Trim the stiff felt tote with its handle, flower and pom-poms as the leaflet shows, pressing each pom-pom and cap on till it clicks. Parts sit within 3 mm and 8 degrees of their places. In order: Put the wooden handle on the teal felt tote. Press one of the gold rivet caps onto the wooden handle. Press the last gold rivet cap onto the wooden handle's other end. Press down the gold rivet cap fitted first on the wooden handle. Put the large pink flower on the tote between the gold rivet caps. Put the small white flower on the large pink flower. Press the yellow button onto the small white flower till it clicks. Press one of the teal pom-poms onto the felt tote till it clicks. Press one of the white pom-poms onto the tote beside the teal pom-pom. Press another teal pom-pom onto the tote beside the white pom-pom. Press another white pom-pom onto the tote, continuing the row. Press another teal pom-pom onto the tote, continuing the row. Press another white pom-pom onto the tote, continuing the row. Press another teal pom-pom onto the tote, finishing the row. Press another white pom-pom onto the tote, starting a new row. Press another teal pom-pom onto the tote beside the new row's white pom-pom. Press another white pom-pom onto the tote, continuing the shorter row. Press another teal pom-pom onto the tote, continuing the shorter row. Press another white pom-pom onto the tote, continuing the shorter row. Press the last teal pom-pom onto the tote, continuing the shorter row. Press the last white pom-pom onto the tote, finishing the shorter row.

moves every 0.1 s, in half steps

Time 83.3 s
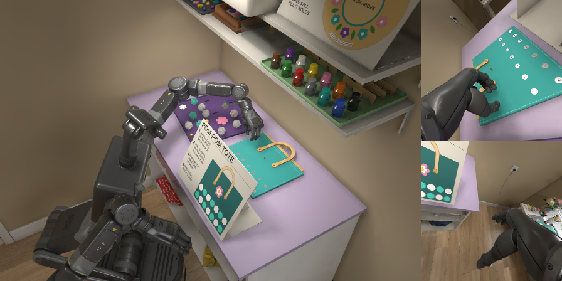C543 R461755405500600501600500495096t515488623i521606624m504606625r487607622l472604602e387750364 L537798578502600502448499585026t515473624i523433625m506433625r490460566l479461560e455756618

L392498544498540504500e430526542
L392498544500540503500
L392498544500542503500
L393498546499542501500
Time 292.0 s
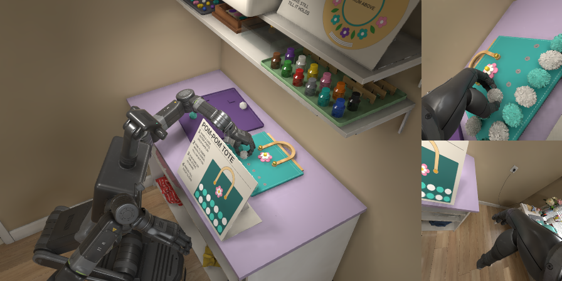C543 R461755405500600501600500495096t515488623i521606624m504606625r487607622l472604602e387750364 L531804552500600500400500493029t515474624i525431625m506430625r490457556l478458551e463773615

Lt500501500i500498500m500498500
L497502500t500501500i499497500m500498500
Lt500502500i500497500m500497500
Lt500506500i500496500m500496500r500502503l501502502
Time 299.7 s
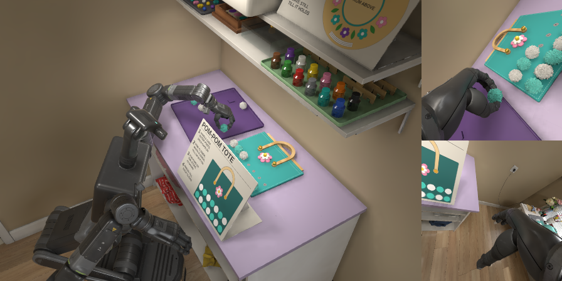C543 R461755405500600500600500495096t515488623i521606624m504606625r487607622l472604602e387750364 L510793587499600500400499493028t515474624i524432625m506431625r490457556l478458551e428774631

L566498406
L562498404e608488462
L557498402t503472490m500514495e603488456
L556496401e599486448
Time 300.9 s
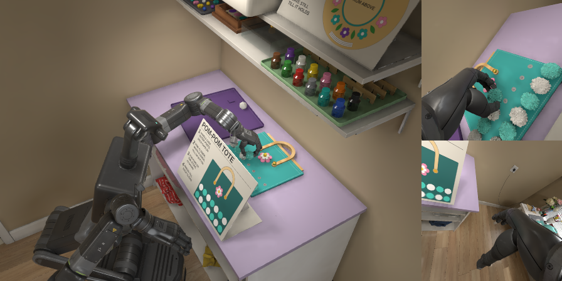C543 R461755405500600501600500495096t515488623i521606624m504606625r487607622l472604602e387750364 L536793541500600500400500493028t515474624i524432625m507431625r490457556l478458551e474770605

hold
hold
L497498503
L496496504
hold
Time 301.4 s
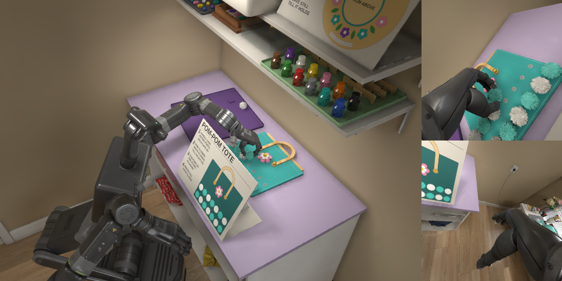C543 R461755405500600501600500495096t515488623i521606624m504606625r487607622l472604602e387750364 L536794542500600500400500493028t515474624i524432625m507431625r490457556l478458551e474770606

hold
hold
L499520501
L497542503e492514510
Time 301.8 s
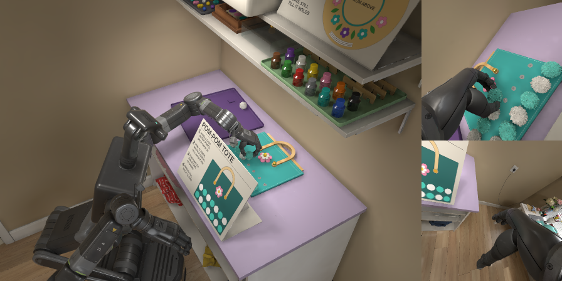C543 R461755405500600501600500495096t515488623i521606624m504606625r487607622l472604602e387750364 L536796542500600500400500493028t515474624i524432625m507431625r490457556l478458551e473770606

L497554503
L497546503
L497536500
L497528500t504471490i498515496
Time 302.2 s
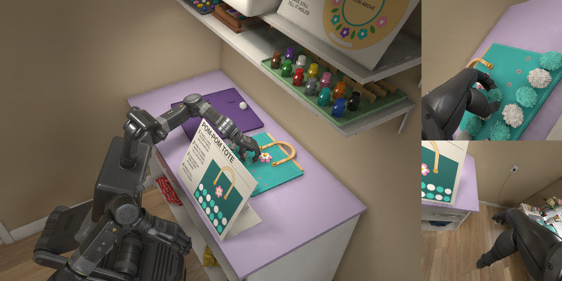C543 R461755405500600501600500495096t515488623i521606624m504606625r487607622l472604602e387750364 L536804542500600500400500493028t515474624i524432625m507431625r490457556l478458551e472774607

L497524500
L499528501
L499530501
hold
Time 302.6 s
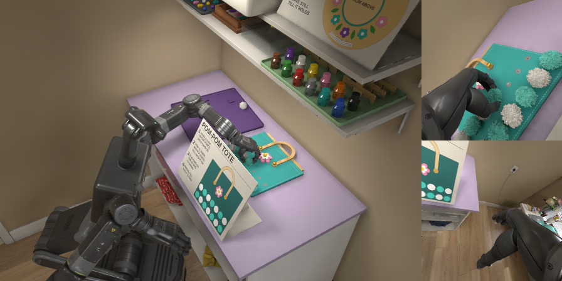C543 R461755405500600501600500495096t515488623i521606624m504606625r487607622l472604602e387750364 L536805542502600500400502493028t515474624i524431625m507431625r490457556l478458551e472775608

Lt503468488i498516495m499515494
Lt504467487i498517495m499516494
Lt504466487
L499520501
L499506501
L499496501
L499488501
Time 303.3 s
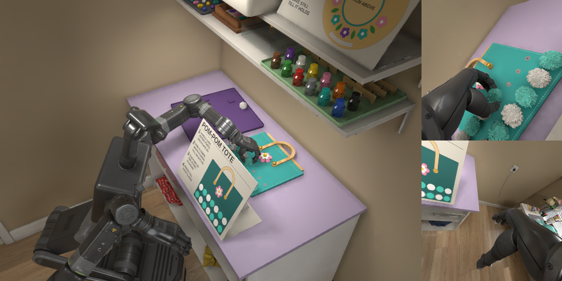C543 R461755405500600501600500495096t515488623i521606624m504606625r487607622l472604602e387750364 L536805542500600500400500493028t515474624i525432625m506431625r490457556l478458551e472775607

L499484501500502500500
hold
Lt503469488i497515495m499515494
L496488501t503471489m500514494
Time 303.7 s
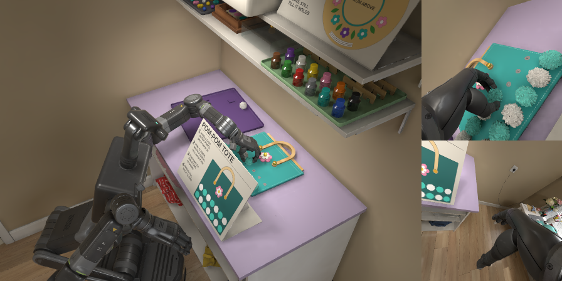C543 R461755405500600501600500495096t515488623i521606624m504606625r487607622l472604602e387750364 L536804542500600500400500494027t515474624i524432625m506431625r490457556l478458551e472774607

L497490500t503472490i498514496m500514495
Lt503473491i498514496
hold
Lt502477493i498512497m500512496
L497500500t501490498i499505499m500505499
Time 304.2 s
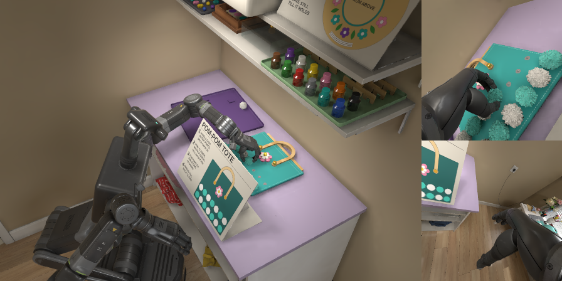C543 R461755405500600501600500495096t515488623i521606624m504606625r487607622l472604602e387750364 L536803542500600500400500494028t515474624i524431625m506431626r490457556l478458551e472774607

L497508500t500501500i501500500m500499500
L499508501i500499500
L499504501t500502500i500498500m500498500
Lt500502500i500497500m500498500
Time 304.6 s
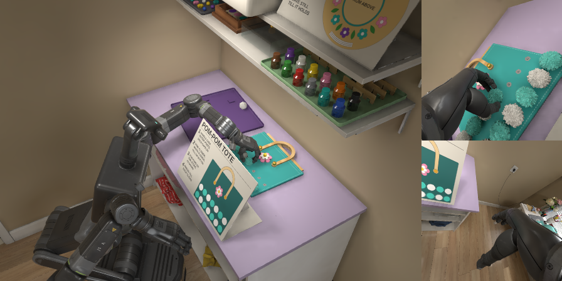C543 R461755405500600501600500495096t515488623i521606624m504606625r487607622l472604602e387750364 L536804542500600500400500494032t515476624i525430626m506429626r490457556l478458551e472775608

Lt500505500i500495500m500495500
Lt500506500r500500503l500501501
Lt500503500i499499500m500498500r500503506l501502505
Li499500500r500502504l500502504
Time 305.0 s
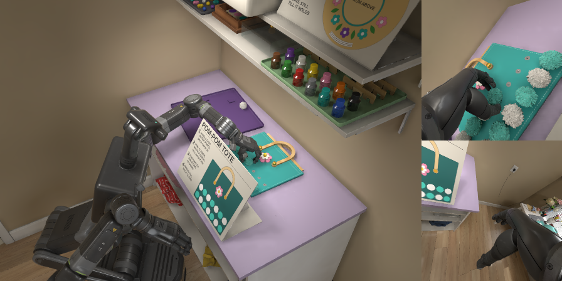C543 R461755405500600501600500495096t515488623i521606624m504606625r487607622l472604602e387750364 L536804542500600500400500494041t515481624i524425626m506425626r490458559l478459552e472775608

L498480507t500502500i499498500m500499500r500502506l501502504
L499456517r500501505l501502503e493478507
L499454550500504500500
L497474586500508500500l500500502
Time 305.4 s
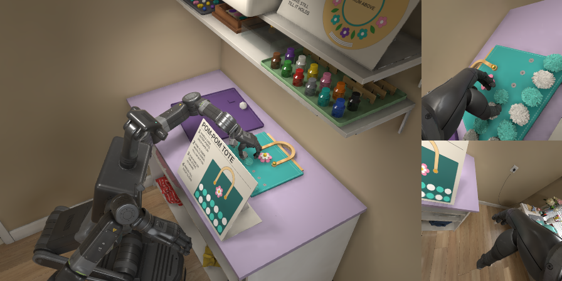C543 R461755405500600501600500495096t515488623i521606624m504606625r487607622l472604602e387750364 L536800544500600500400500494044t515483624i523424626m506424626r490460565l479462557e470772609

L499494612500510500500
L500500619500510500500
L500498616500510500500l500499501
L500498616500510500500e430504542
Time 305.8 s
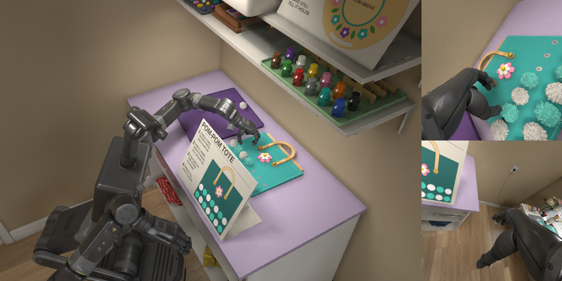C543 R461755405500600501600500495096t515488623i521606624m504606625r487607622l472604602e387750364 L536798568500600500400500502044t515483624i523424626m506424626r490460566l479462559e457774620

L498496615500512500500e435500535
L498498617500510500500
L498500615500510500500
L500500616501510499500
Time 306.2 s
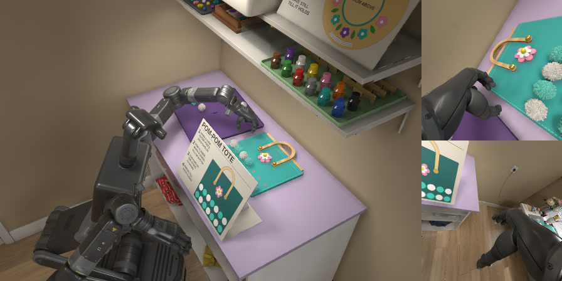C543 R461755405500600501600500495096t515488623i521606624m504606625r487607622l472604602e387750364 L536798591499600500400499509044t515483624i523424626m506424626r490460566l479461559e445775626

L500498616501510499500
L498496617500510500500
L498496615500510500500
L498496615501510499500
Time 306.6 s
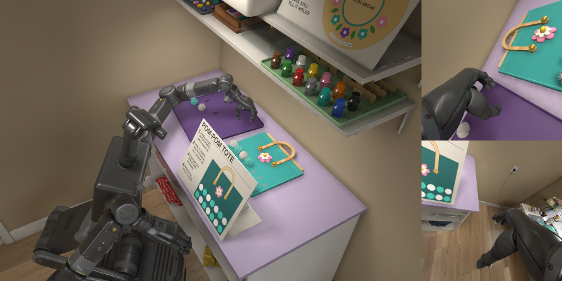C543 R461755405500600501600500495096t515488623i521606624m504606625r487607622l472604602e387750364 L536798613499600500401499516044t515483624i523424626m506424626r490460566l479461559e440775627

L498498615501512499500
L500498616500512500500
L500498613500510500500e527492489
L501496612501510499500e543484482
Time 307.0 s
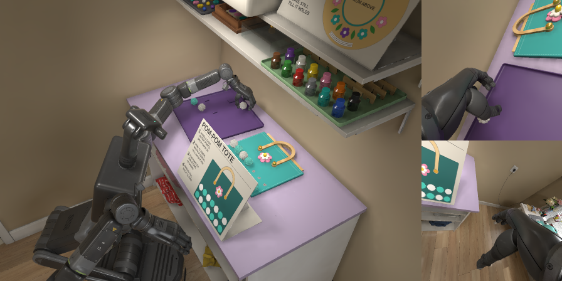C543 R461755405500600500600500495096t515488623i521606624m504606625r487607622l472604602e387750364 L536798636499600499403500523044t515483624i523424626m506424626r490460566l479461559e443775626

L499496600501508499500e549482477
L499496582501508499500e555478472
L498498548
L498498521503502500500
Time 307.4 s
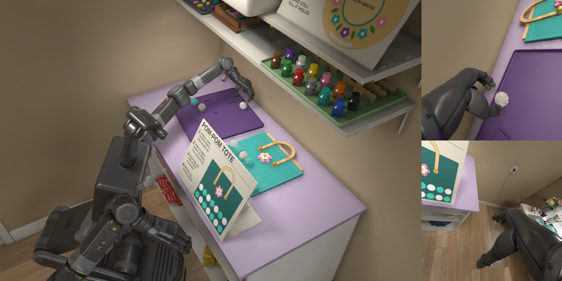C543 R461755405500600500600500495096t515488623i521606624m504606625r487607622l472604602e387750364 L537798653500600499404501528044t515483624i523424626m506424626r490460566l479461559e453771622

hold
L497496500
hold
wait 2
L499496496
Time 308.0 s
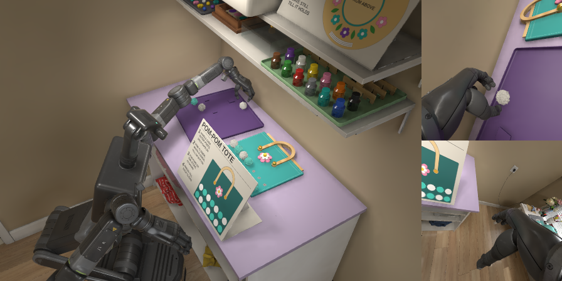C543 R461755405500600500600500495096t515488623i521606624m504606625r487607622l472604602e387750364 L536798653500600500404500528044t515483624i523424626m506424626r490460566l479461559e453771621

hold
hold
hold
L497514494
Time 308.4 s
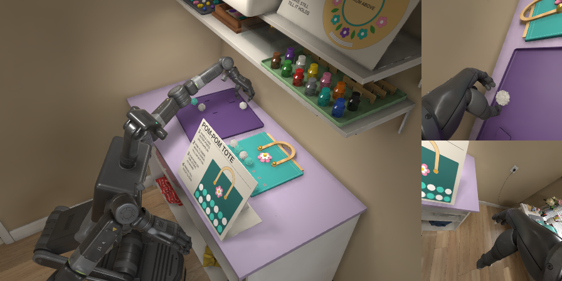C543 R461755405500600500600500495096t515488623i521606624m504606625r487607622l472604602e387750364 L537798653500600500404500528044t515483624i523424626m506424626r490460566l479461559e453771622

L498532491t500499500i500501500m500501500
L496544493t500495499i500503499m500503499
L497538494t500498500i500502500m500501500
L497524497
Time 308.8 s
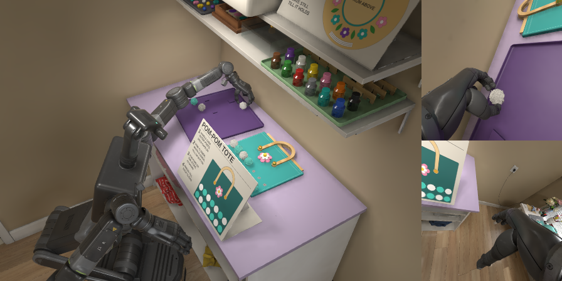C543 R461755405500600500600500495096t515488623i521606624m504606625r487607622l472604602e387750364 L536806652500600500404500528039t515480624i523426625m506426625r490460566l479461559e450775624

hold
hold
Lt500498500i500503500m500504500
Lt500492500i500506500m500506500
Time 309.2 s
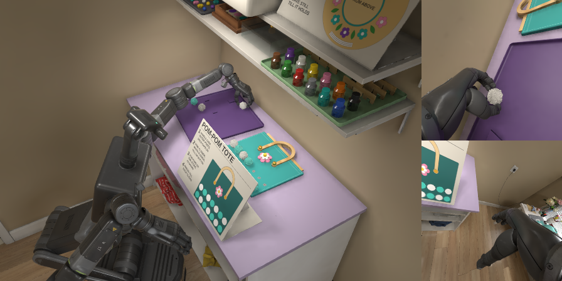C543 R461755405500600500600500495096t515488623i521606624m504606625r487607622l472604602e387750364 L536807652500600500404500528038t515480624i523427626m506427626r490460566l479461559e449776624

L499498499t500490500m500506500
Lt500495500i500506500m500506500
Lt501495498i500504499m500504498
Lt502481494i499510497m500510495r500499498l500500498
Lt504468488i498515495m499515493r500500497l501500497
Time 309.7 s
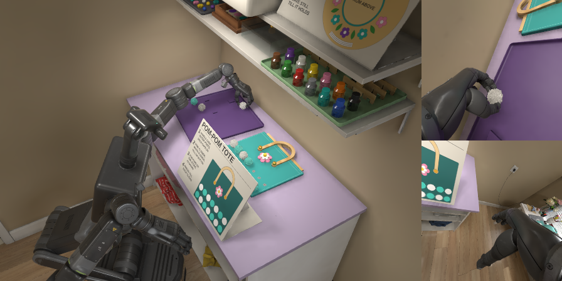C543 R461755405500600500600500495096t515488623i521606624m504606625r487607622l472604602e387750364 L536807652500600500404500528031t515477625i524431626m506431626r490460566l479461559e449776624

Lt504464487i498516495m499516494
Li498516495m499516494r500500497l501499497
Lr500500497
Li498517495m500517494l500500498
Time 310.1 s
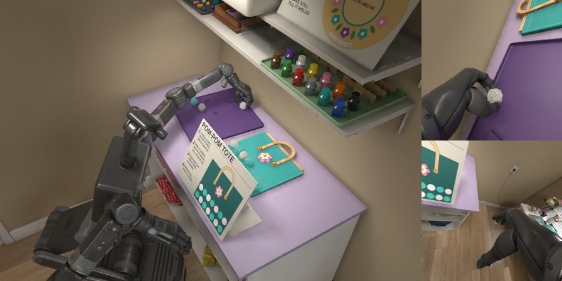C543 R461755405500600500600500495096t515488623i521606624m504606625r487607622l472604602e387750364 L536807652500600500404500528028t515475624i524432625m506431625r490460561l479460555e449776624

Lr500500497l500500498
hold
hold
L499470499t503467487i497516495r500499498l500499498
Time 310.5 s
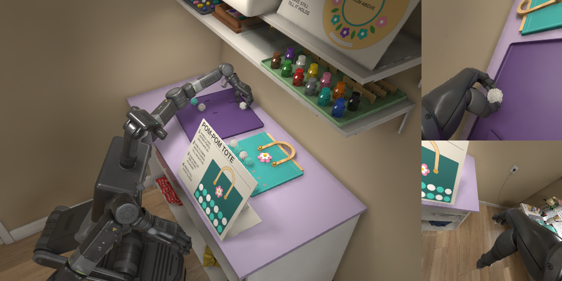C543 R461755405500600500600500495096t515488623i521606624m504606625r487607622l472604602e387750364 L536807652500600500404500528028t515475624i524432625m507431625r490460559l479460553e449776624

L499442496500502500500
L500422473500508500500t503468488m499516494
L500430443500518500500i498516495r499499499l500499499
L502454412500528500500
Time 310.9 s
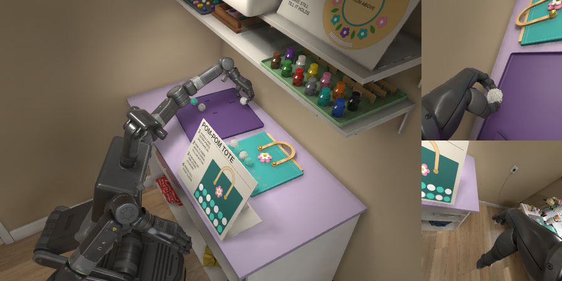C543 R461755405500600500600500495096t515488623i521606624m504606625r487607622l472604602e387750364 L537796647500600500406500533028t515475624i523432625m507431625r490459557l478459551e452772622

L503478393500536500500e491502505
L503494381500540500500t503470489i498515496m499515494r500499499
L503498378500540500500
L503498378499540501500r500498499
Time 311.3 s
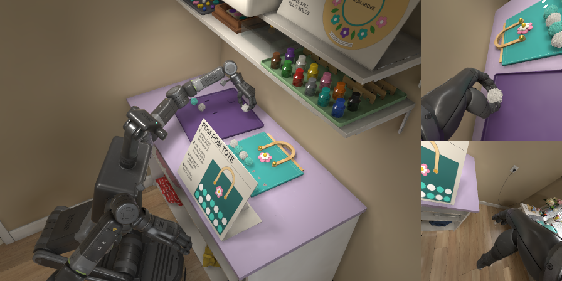C543 R461755405500600500600500495096t515488623i521606624m504606625r487607622l472604602e387750364 L538793625500600501417500556028t515475624i524432625m507431625r490458556l478458551e451773623

L502498377499540501500t503471489
L502498380499540501500
L503496378499542499500e526500484
L503496378499542499500
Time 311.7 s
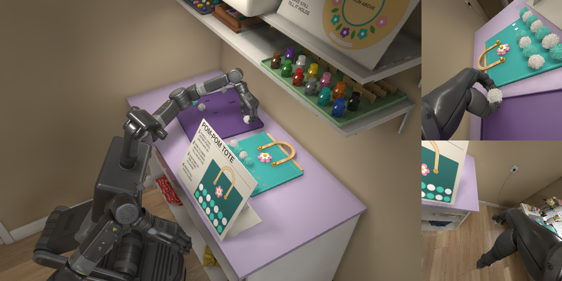C543 R461755405500600500600500495096t515488623i521606624m504606625r487607622l472604602e387750364 L539793605500600501433499574028t515475624i524432625m507431625r490457556l478458551e455774621

L503496378499540499500
L502498380499540501500t503470489
L505498380499540501500
L505498380500540500500e553498457
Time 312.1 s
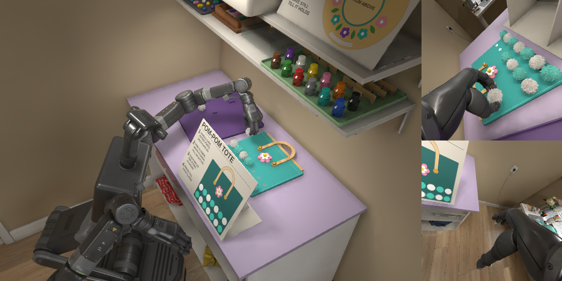C543 R461755405500600500600500495096t515488623i521606624m504606625r487607622l472604602e387750364 L540793578500600500459500591028t515475624i524432625m507431625r490457556l478458551e464775615

L505498380500540500500e553498452
L502496380500540500500e557494446
L503498381500540500500e558496439
L503498381499540499500e560496432
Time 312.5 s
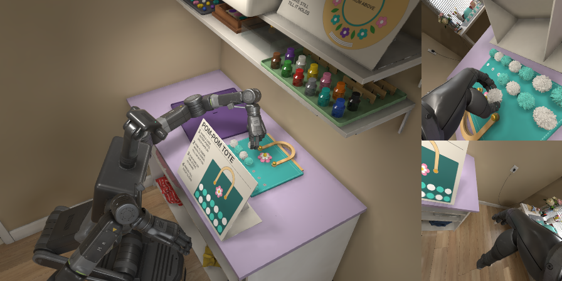C543 R461755405500600500600500495096t515488623i521606624m504606625r487607622l472604602e387750364 L541793554500600501485499599028t515475624i524432625m507431625r490457556l478458551e475774605

L503498384497538500500e558496426
L502498398497534500500
L501498421500528500500
L499498455
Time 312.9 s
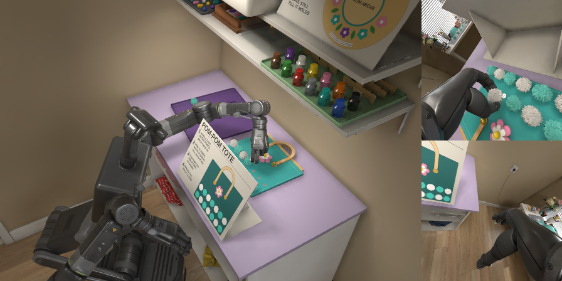C543 R461755405500600501600500495096t515488623i521606624m504606625r487607622l472604602e387750364 L542793534500600500509500600028t515475624i524432625m507431625r490457556l478458551e484773591

hold
L499496501499500499500
hold
L499498501
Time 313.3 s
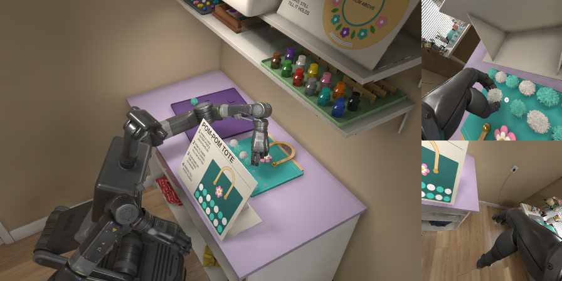C543 R461755405500600501600500495096t515488623i521606624m504606625r487607622l472604602e387750364 L542793532500600500511500599028t515475624i524432625m507431625r490457556l478458551e485773589

hold
hold
L498500504
hold
hold
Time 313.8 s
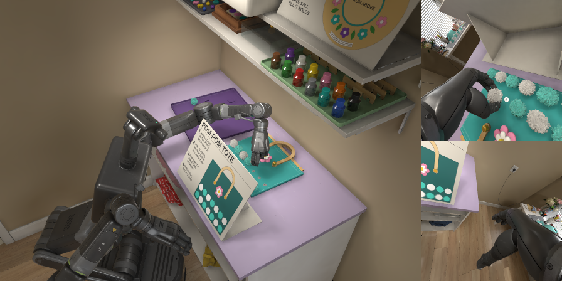C543 R461755405500600501600500495096t515488623i521606624m504606625r487607622l472604602e387750364 L542793532500600500511500599028t515475624i524432625m507431625r490457556l478458551e485773590

hold
L496520501
L493540501
L493552501
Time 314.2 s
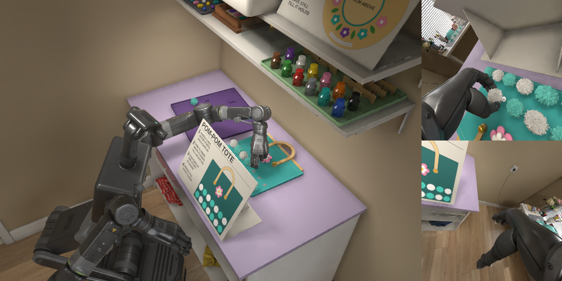C543 R461755405500600501600500495096t515488623i521606624m504606625r487607622l472604602e387750364 L541797532500600500511500599028t515475624i524432625m507431625r490457556l478458551e485775591

L496546501
L496538501
L497528503
L499524501e500504503
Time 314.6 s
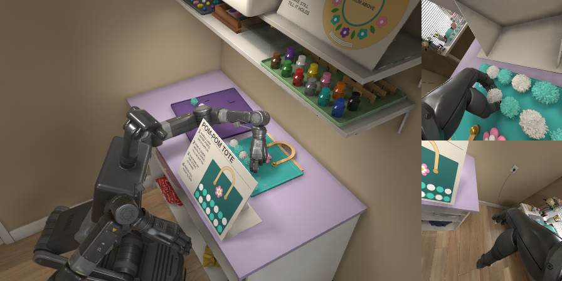C543 R461755405500600501600500495096t515488623i521606624m504606625r487607622l472604602e387750364 L541804532501600499511500599029t515475624i524432625m507431625r490457556l478458551e484780593

L499528501501500501500
L499530501t504468488i498516494m499516494
Lt504466488
Lt504466487i498516495m499516494
hold
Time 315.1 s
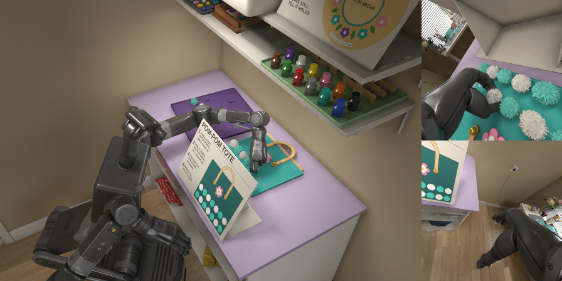C543 R461755405500600501600500495096t515488623i521606624m504606625r487607622l472604602e387750364 L541805532501600499511501599029t514476624i523432625m506431625r490457556l478458551e484779593

hold
L500512503
L500500503
L500492503
L498484504
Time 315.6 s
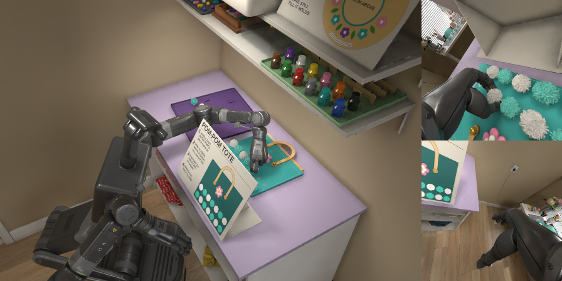C543 R461755405500600501600500495096t515488623i521606624m504606625r487607622l472604602e387750364 L541805532500600500511500599028t515475624i523432625m506431625r490457556l478458551e484779592

L497484503
hold
hold
hold
